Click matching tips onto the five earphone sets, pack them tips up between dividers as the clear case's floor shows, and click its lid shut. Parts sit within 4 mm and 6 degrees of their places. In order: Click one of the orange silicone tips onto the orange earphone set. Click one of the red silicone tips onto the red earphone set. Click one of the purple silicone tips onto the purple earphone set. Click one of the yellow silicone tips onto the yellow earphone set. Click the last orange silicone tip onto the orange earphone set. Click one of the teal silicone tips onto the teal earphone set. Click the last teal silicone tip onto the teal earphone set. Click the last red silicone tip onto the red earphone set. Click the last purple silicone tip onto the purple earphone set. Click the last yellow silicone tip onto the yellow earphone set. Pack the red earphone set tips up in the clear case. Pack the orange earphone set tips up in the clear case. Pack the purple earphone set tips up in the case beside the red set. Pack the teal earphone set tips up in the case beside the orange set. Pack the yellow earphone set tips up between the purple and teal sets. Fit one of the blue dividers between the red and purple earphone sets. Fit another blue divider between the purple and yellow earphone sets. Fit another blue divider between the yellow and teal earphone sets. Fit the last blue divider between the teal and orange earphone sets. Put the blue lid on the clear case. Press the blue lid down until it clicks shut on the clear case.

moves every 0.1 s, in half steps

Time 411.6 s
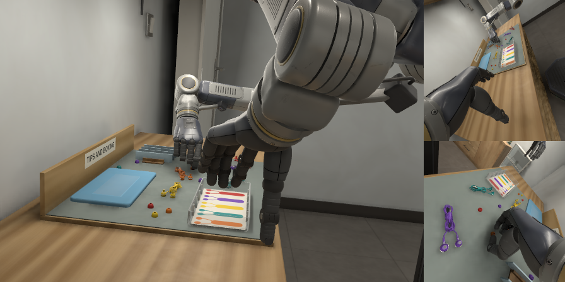C512 R493577512500600495517495402008t517531607i518563608m506543574r490540566l479539560e559537551 L515543363494598519529520407096t515512623i521394624m504394625r487393622l472396602e516469394

R502502500
hold
hold
R502500500t500504500i500495500
R502504500t500505500
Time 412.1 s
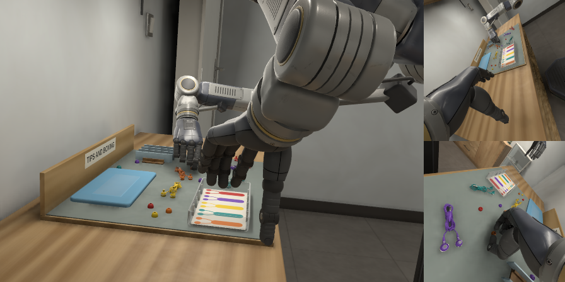C512 R493577511501600495517495402005t517533607i518561608m506543574r490540566l479539560e559537551 L515543363494598519529520407096t515512623i521394624m504394625r487393622l472396602e516469394

Ri501494500
Ri501494500
Ri501494500
Rt500498499i500498499m500500499l500500499
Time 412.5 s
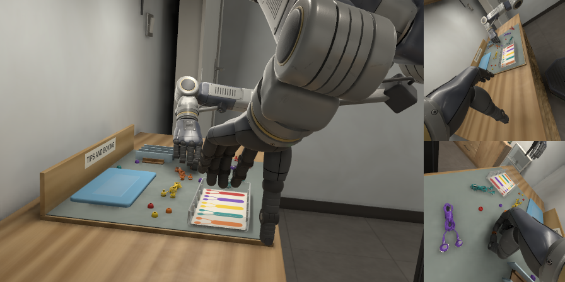C512 R493578511501600495517495402000t517535607i519556609m506543574r490540566l479539560e559537550 L515543363494598519529520407096t515512623i521394624m504394625r487393622l472396602e516469394

Ri500500498m500500498r500500498l500500498
Rt500502498i500498498m500500497l500500497
Rm500500497r500500498
Rt500502500r500501498
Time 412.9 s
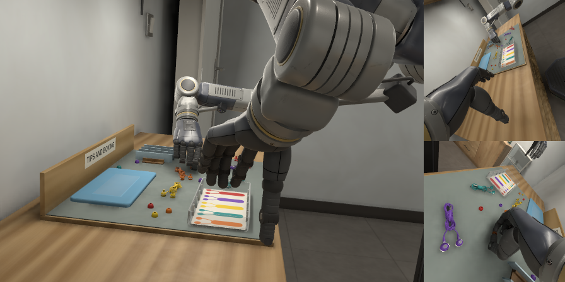C512 R493578511501600495517495402000t517534606i519556608m506544571r490540564l478539557e559537550 L515543363494598519529520407096t515512623i521394624m504394625r487393622l472396602e516469394

R502496500
R502490500
R502484500e495488507
R502484500
